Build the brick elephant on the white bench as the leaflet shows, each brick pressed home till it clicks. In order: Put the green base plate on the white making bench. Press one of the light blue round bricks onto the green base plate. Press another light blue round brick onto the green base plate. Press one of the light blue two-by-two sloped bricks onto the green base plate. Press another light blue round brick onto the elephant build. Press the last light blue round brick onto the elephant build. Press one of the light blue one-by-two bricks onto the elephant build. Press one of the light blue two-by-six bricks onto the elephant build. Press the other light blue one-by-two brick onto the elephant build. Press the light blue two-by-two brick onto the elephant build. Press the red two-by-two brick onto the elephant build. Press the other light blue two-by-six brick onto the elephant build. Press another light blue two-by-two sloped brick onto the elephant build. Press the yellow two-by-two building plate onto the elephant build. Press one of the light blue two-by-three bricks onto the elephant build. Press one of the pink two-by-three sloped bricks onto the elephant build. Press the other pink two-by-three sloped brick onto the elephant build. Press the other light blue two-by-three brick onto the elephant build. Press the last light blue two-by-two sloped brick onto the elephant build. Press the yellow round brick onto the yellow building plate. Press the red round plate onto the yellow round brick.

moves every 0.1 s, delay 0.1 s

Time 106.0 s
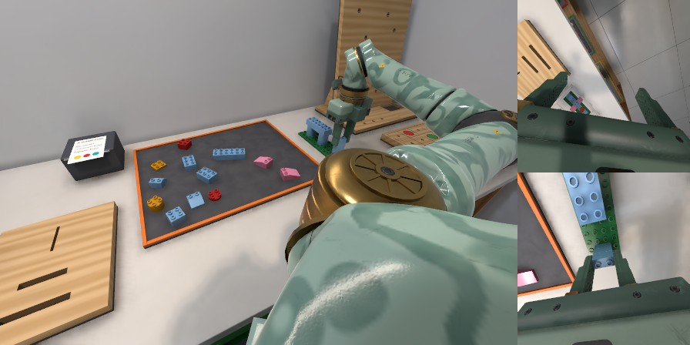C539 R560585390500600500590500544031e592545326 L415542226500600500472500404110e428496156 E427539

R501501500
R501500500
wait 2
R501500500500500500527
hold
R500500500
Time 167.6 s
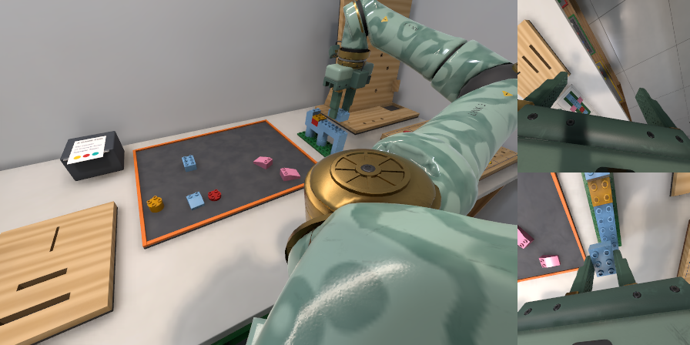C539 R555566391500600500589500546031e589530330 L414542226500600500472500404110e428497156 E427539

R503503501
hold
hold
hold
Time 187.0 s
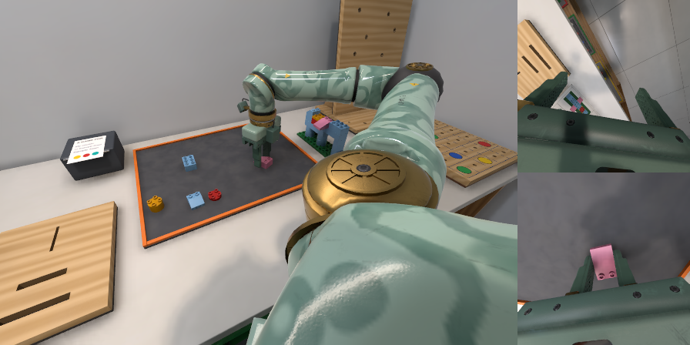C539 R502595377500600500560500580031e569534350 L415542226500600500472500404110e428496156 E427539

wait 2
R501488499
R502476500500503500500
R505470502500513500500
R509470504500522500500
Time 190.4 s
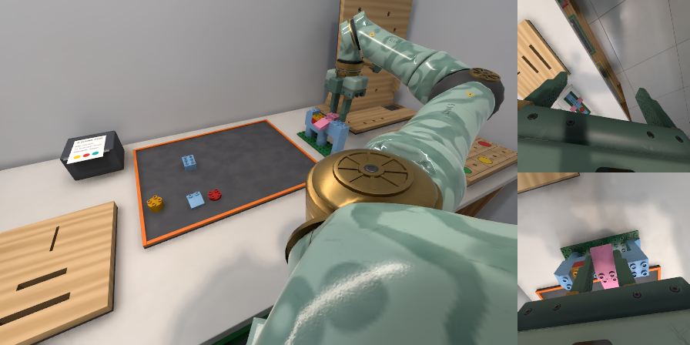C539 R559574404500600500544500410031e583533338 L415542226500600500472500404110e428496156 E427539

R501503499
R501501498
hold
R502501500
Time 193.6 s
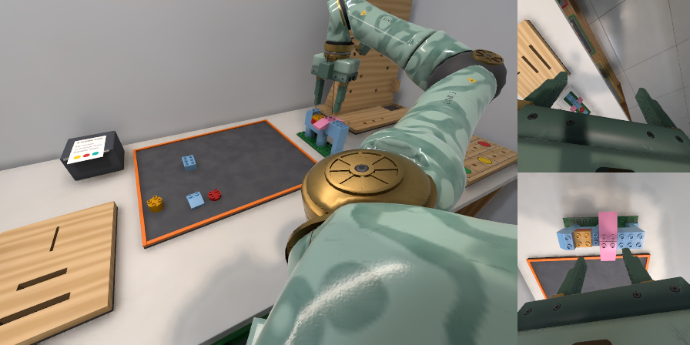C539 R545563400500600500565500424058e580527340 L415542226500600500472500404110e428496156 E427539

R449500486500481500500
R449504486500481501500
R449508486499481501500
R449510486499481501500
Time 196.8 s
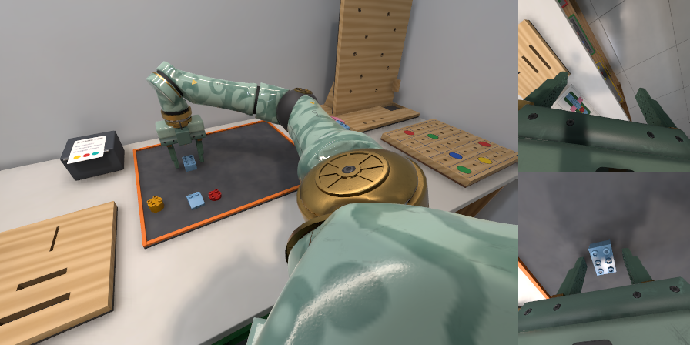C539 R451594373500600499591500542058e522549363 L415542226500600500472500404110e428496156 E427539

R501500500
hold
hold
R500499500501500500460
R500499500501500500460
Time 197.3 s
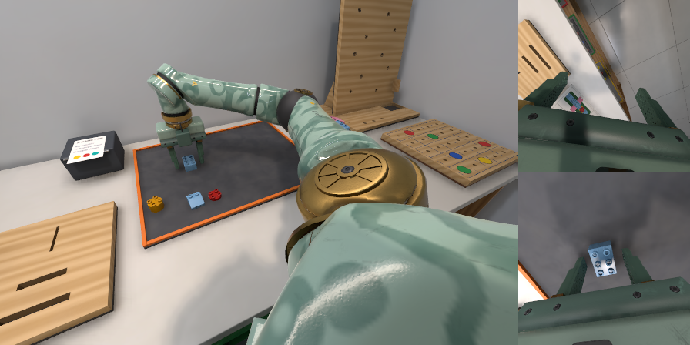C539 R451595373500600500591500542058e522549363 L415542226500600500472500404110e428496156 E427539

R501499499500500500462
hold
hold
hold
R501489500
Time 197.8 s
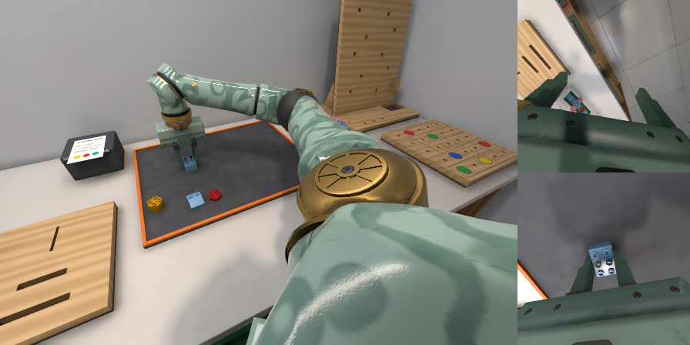C539 R451595373500600500591500542030e522549363 L415542226500600500472500404110e428496156 E427539

R502477501
R511468503
R523466505
R535471507
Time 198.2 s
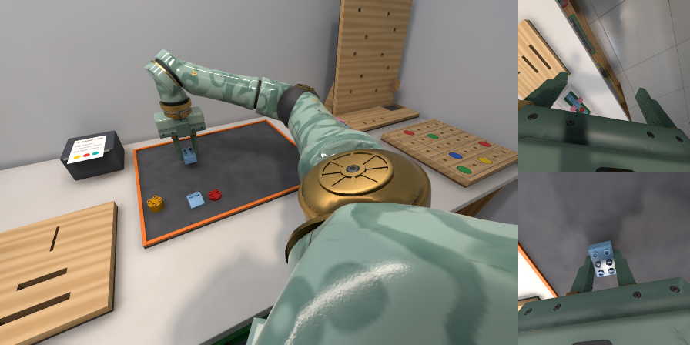C539 R453586374500600500591500542031e523546363 L415542226500600500472500404110e428496156 E427539

R544479509
R547483511
R547485511
R548485511500499499500
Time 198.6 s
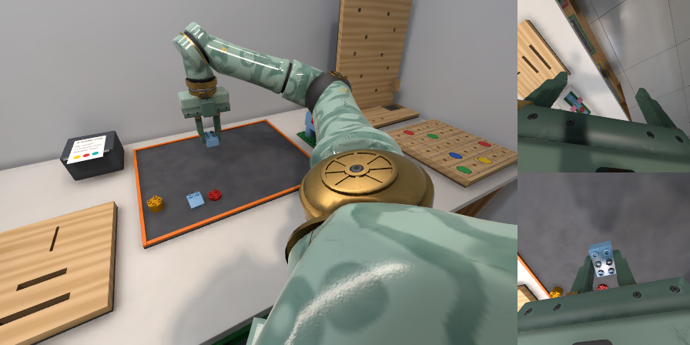C539 R470576378499600500591500542031e539540362 L415542226500600500472500404110e428496156 E427539

R549485511e538489488
R548486510e536491486
R548487511e535490484
R548487511e532490483
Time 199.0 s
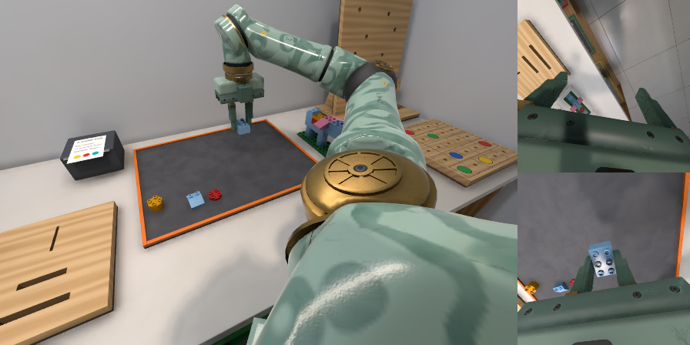C539 R491570383499600501591500542031e556534357 L415542226500600500472500404110e428496156 E427539

R549488511e530490482
R549489511500499499500e528489481
R549489511e526490480
R549491511
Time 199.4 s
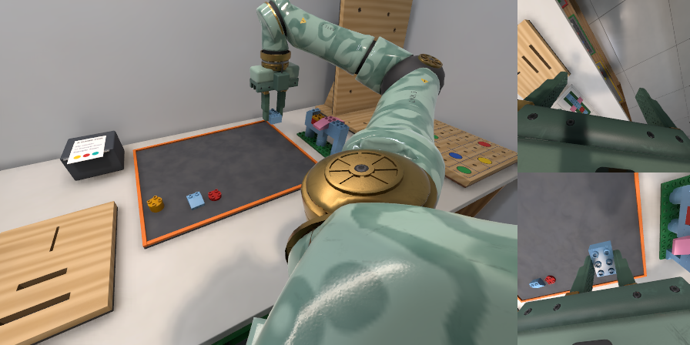C539 R512565389500600500590500543031e570530349 L414542226500600500472500404110e428496156 E427539

R550494511
R550498511
R549501511
R546504511500499499500e512499487
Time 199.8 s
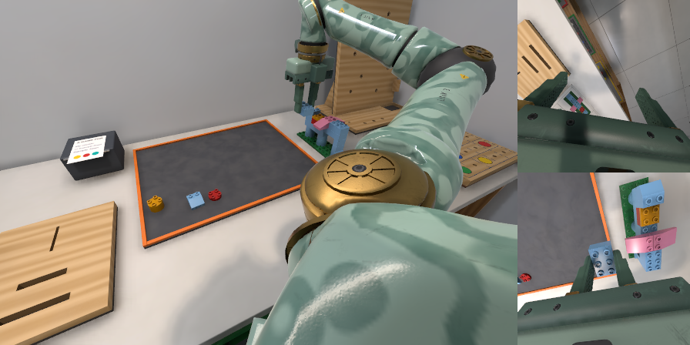C539 R533562394499600500590500543031e579526340 L415542226500600500472500404110e428496156 E427539

R543506510
R532508507
R520509504500500500500
R510506502
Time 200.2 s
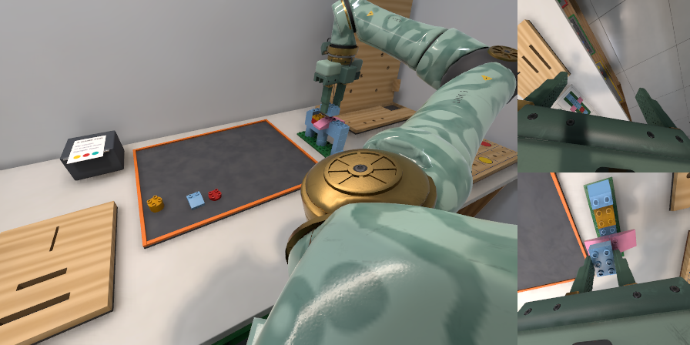C539 R551565398500600500590500544031e584526335 L415542226500600500472500404110e428496156 E427539

hold
hold
hold
hold
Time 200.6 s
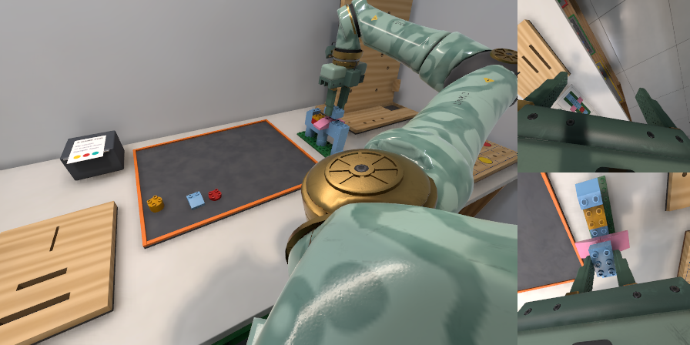C539 R554567399500600500590500544031e585526335 L415542226500600500472500404110e428496156 E427539

hold
R499500500
hold
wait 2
R501503499501500501500
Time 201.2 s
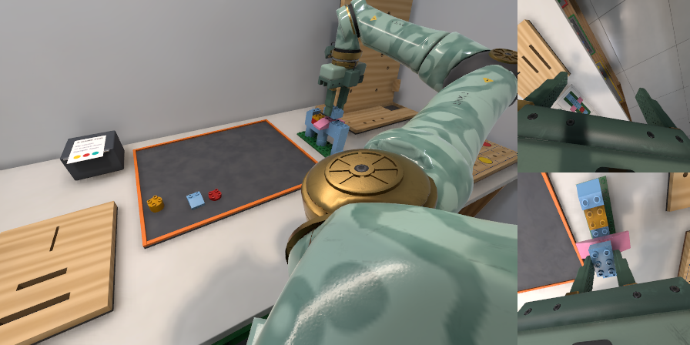C539 R553567399500600500590500544031e584526335 L415542226500600500472500404110e428496156 E427539

R501507499501500502500
R501506500
R501504500
R501503500
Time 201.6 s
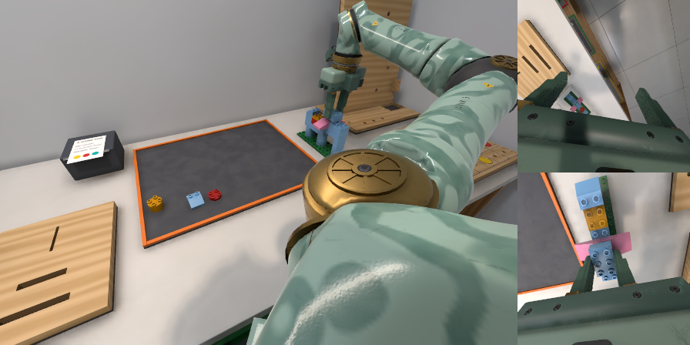C539 R553569399498600501590502544031e585528334 L415542226500600500472500404110e428496156 E427539

R501502499
R501502499
R502502499
hold
R502503501
R501503502
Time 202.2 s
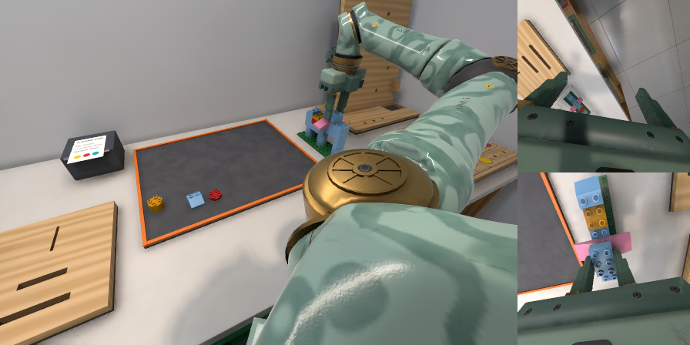C539 R554570399498600501590501544031e586528334 L415542226500600500472500404110e428496156 E427539

R499503502
R499503500501500500500
R499503499
R500504499
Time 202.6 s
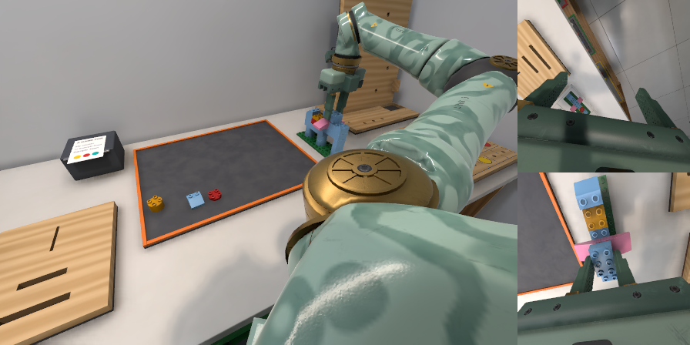C539 R553570399499600501590501544031e586528334 L415542226500600500472500404110e428496156 E427539

R501506499
R501511500
R500515500
R500516500
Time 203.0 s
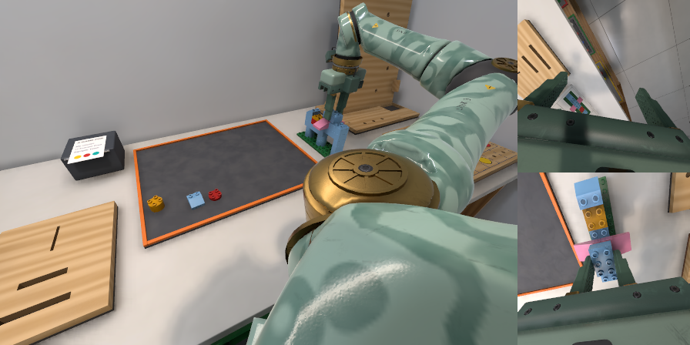C539 R554570399498600503590500544031e586529334 L415542226500600500472500404110e428496156 E427539

R500515500
R500510500e500508502
R500500500
R500499500
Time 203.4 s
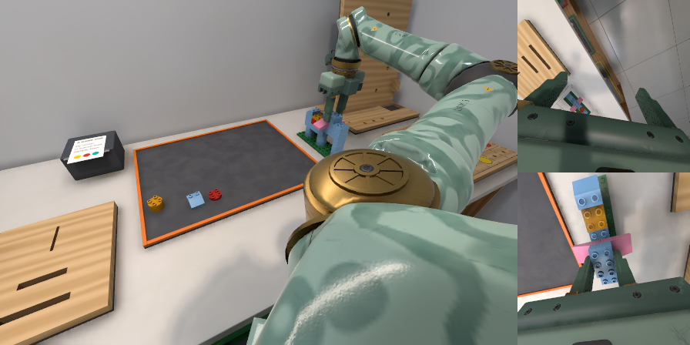C539 R554571399498600502590501544031e586530334 L415542226500600500472500404110e428496156 E427539

hold
hold
R501499500500500500527
hold
hold
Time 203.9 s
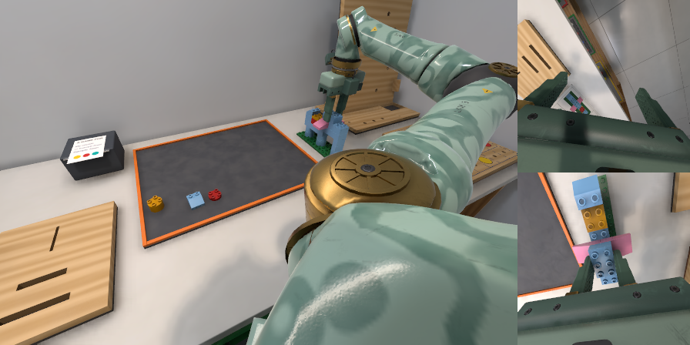C539 R553571399498600502590501544042e586530334 L415542226500600500472500404110e428496156 E427539

hold
R500493499
R500482499
R494474495
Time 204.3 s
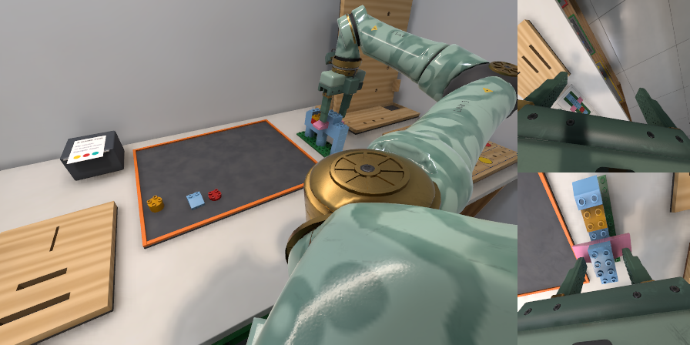C539 R553570399498600502590501544058e586530334 L415542226500600500472500404110e428496156 E427539

R483471489500499500500
R471477482
R462488476499499500500e497500504
R457497472499498500500e496507507
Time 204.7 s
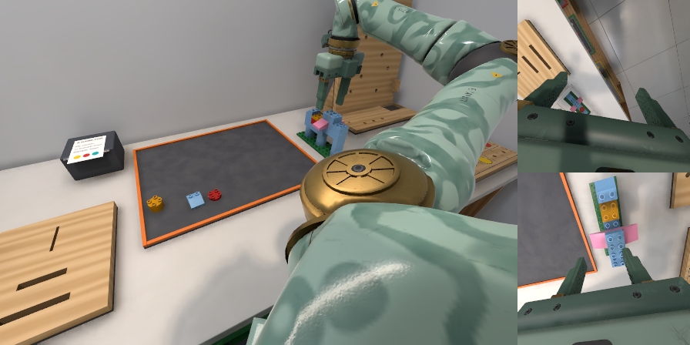C539 R546559394498600502589501545058e584523334 L415542226500600500472500404110e428496156 E427539

R456502471e494511510
R456506472500499501484e492511512
R455509472e489512515
R457512472499499500500e485513518
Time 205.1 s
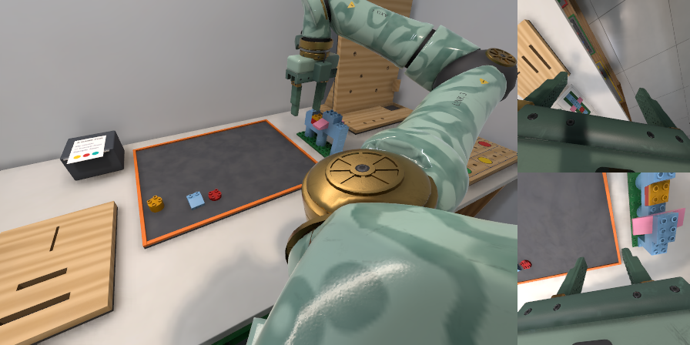C539 R527559382499600502588500547044e582527338 L415542226500600500472500404110e428496156 E427539

R457514472499498500500e481514520
R456514473499498501500e478514521
R456514472e474513522
R457515472499499501500e470512522
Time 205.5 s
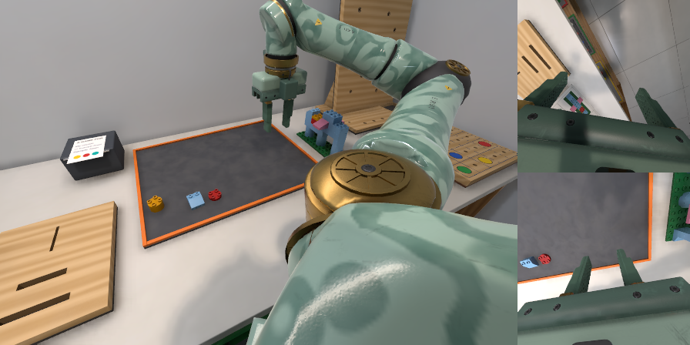C539 R509565370500600501587500549042e574532346 L415542226500600500472500404110e428496156 E427539

R457516473
R457517473499498501500
R457518472
R458518471500498500500
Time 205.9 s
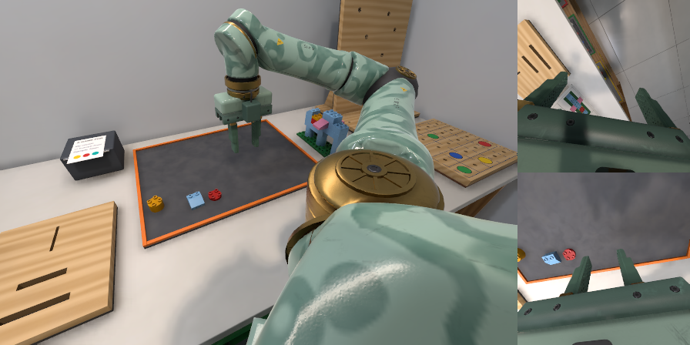C539 R490572357500600500587500550042e560537355 L415542226500600500472500404110e428496156 E427539

R459518471
R461519471499499501500
R464520471499499501500
R472519475
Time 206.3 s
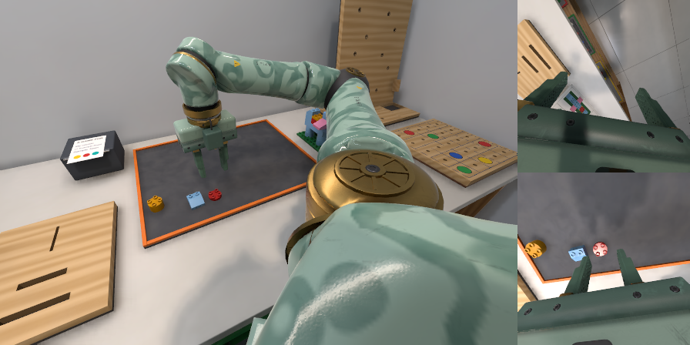C539 R473580345500600500586500552042e542539362 L415542226500600500472500404110e428496156 E427539

R482518484500499501500
R491513492
R497505497
R499501499
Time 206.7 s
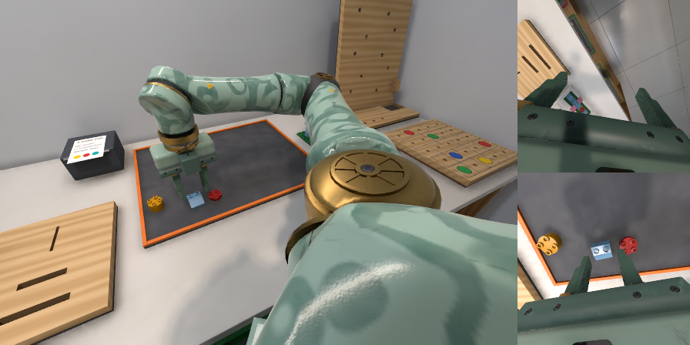C539 R464588337500600500585500553042e531542363 L415542226500600500472500404110e428496156 E427539

hold
hold
R501505500500499500500
R501510500
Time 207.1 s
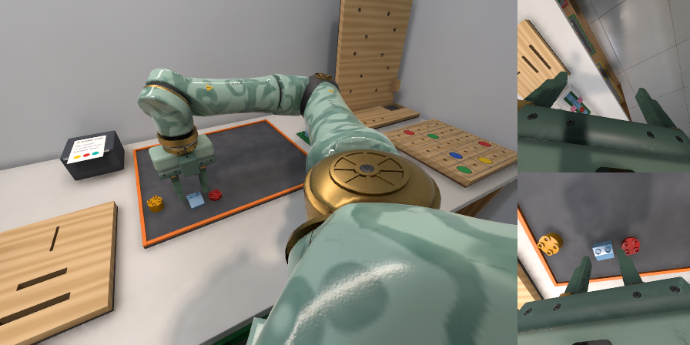C539 R464588337500600500585500553042e531542363 L415542226500600500472500404110e428496156 E427539

R500512500
R500510500
R501506499
R501503499
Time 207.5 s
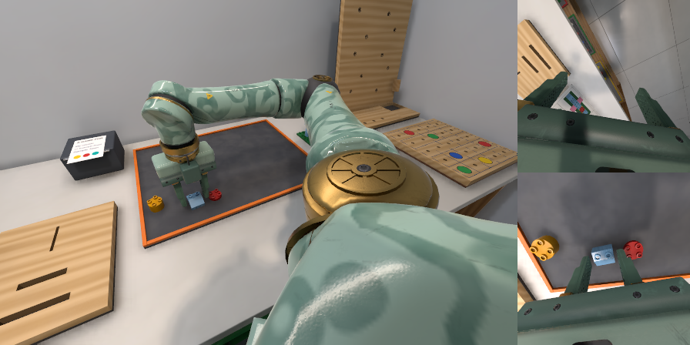C539 R464593337500600500584500554042e531543363 L415542226500600500472500404110e428496156 E427539

R500501500
hold
hold
R501499500500500500460
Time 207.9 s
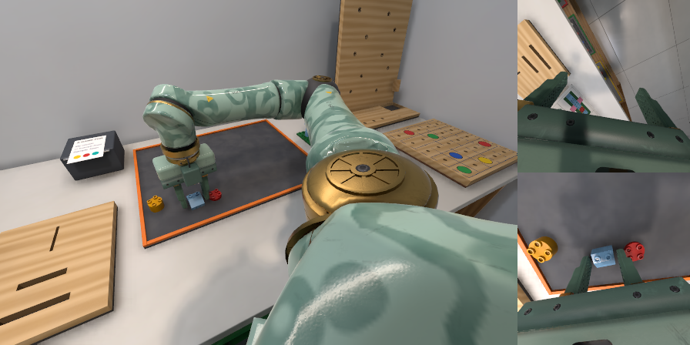C539 R464594337500600500585500553042e531543363 L415542226500600500472500404110e428496156 E427539

R501499500500500500460
R500499500500500500469
hold
hold
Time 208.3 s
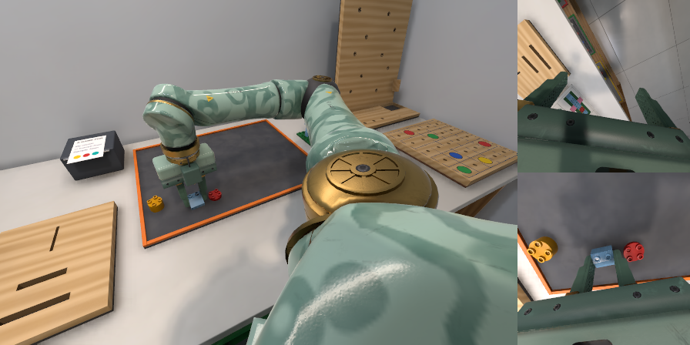C539 R464594337500600500585500553031e531543363 L415542226500600500472500404110e428496156 E427539

hold
R501500499
R501498499
R501488500
R502476501
R509467507
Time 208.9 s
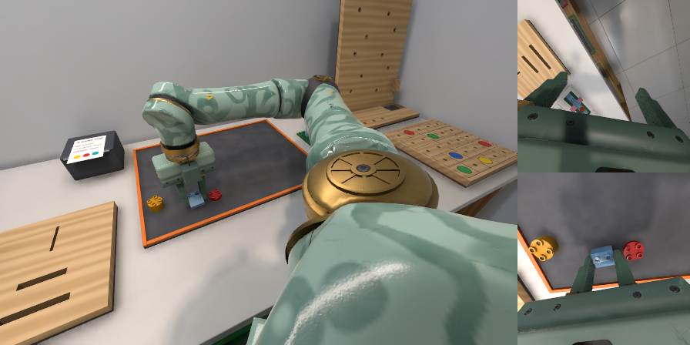C539 R464592337500600500584500554031e531542363 L415542226500600500472500404110e428496156 E427539

R517464514500501500500
R527470522500502500500
R536477528500502499500
R541481529
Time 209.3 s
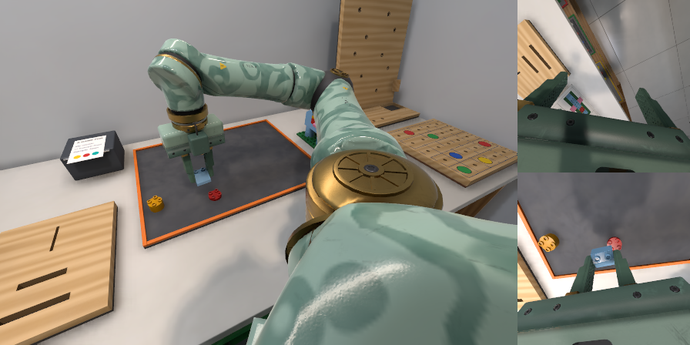C539 R470578343499600500585501553031e539539362 L415542226500600500472500404110e428496156 E427539

R542482528500501499500e540499488
R543482526500502499500e539499485
R545484523500502499500e538496482
R546485522501502499500e536494480
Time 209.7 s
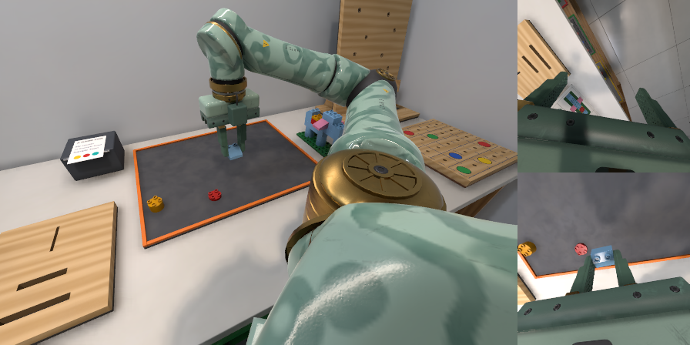C539 R488570356499600499586501551031e557538357 L414542226500600500472500404110e428496156 E427539

R547484522
R548485522500501499500
R547486522500501499500e531481473
R546486522501502499500
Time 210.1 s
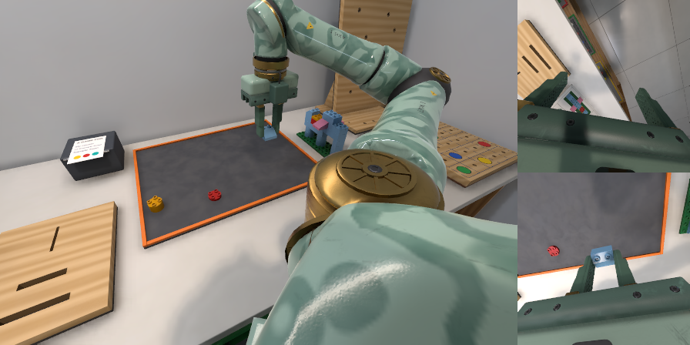C539 R508563365499600499587501549031e573534347 L414542226500600500472500404110e428496156 E427539

R548487521
R548489522501501499500
R548491522500502499500
R548496522e512491481
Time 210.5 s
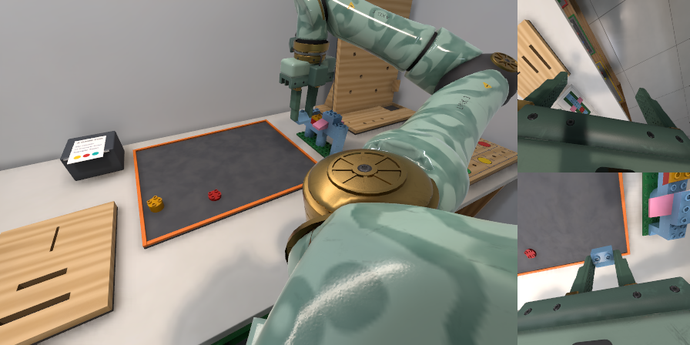C539 R528558375499600500588501547031e584527335 L414542226500600500472500404110e428496156 E427539

R548501522501501499500e510496484
R546505521501501499500e508497488
R543507519500502499500e506498491
R531511514
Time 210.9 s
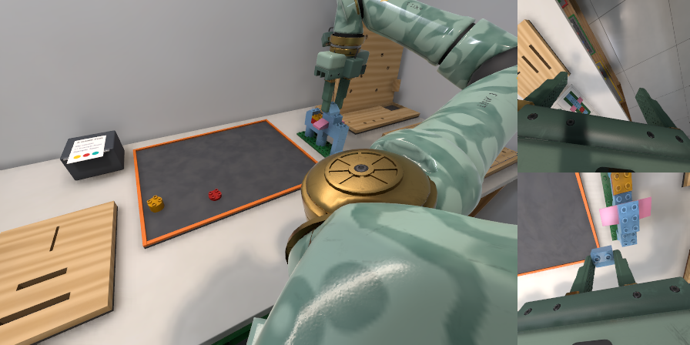C539 R549558385499600499589501545031e589524328 L415542226500600500472500404110e428496156 E427539

R519513509
R509508504
R503502501
hold
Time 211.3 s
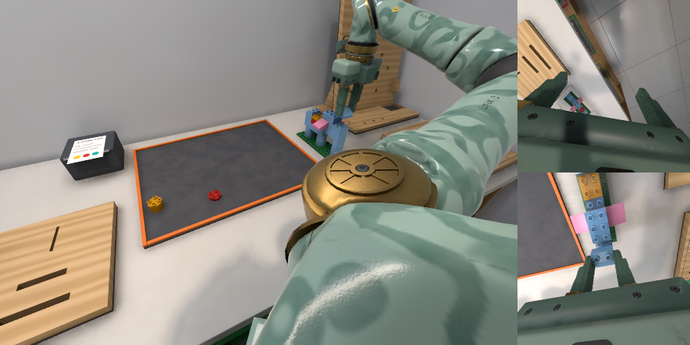C539 R558562389500600499590500544031e590525327 L415542226500600500472500404110e428496156 E427539

hold
R500504500500500501500
R500508500500500502500
R500510500
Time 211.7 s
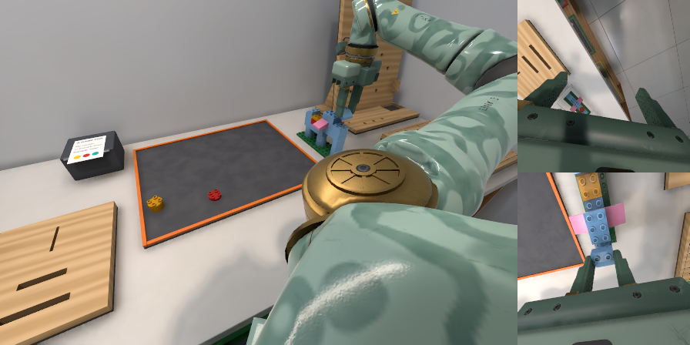C539 R558563389499600500590501544031e590525327 L415542226500600500472500404110e428496156 E427539

R500512500501500501500
R500510501
R500508501
R500505501
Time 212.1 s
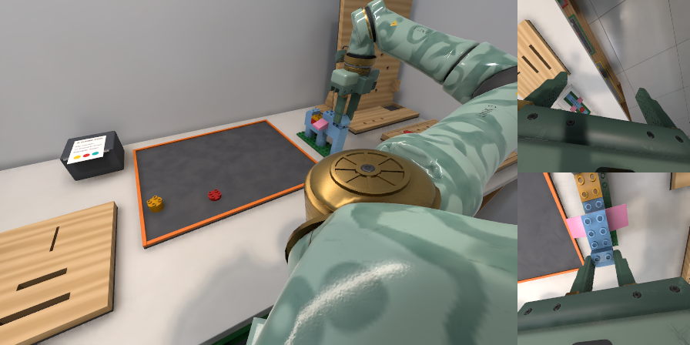C539 R558568390498600500590502544031e591529326 L415542226500600500472500404110e428496156 E427539

R500503500
hold
R501501499
hold
R501501501
hold
